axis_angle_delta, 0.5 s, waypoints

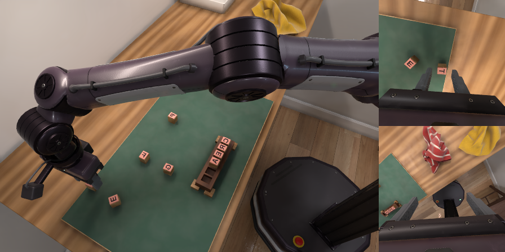R 438 70 342, 0 0 -100, 0 -100 0, 110. L 328 778 56, 0 0 -100, 82 57 0, 44. Base. Camera 5 696 604, 49 -31 -82, -53 -85 0

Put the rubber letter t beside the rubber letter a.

right position: 0.0 0.0 0.0
left position: 0.0 0.0 -2.1; rotation: 0.00 -0.92 -0.40 0.1
base: 0.0 0.0 0.0
